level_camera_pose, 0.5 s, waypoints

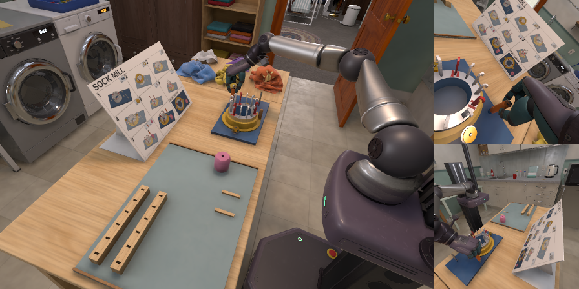R 106 523 941, -3 100 0, -99 -3 -12, 6, tips 16 31 124, 17 58 125, 7 45 62, -10 43 56, -22 42 51. Base. Camera 624, 5 67 74, 100 -7 0
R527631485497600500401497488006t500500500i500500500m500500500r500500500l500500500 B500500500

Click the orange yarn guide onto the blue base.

R527628485497600500401497488023t500489500i499514500m500497504r500496504l501497503
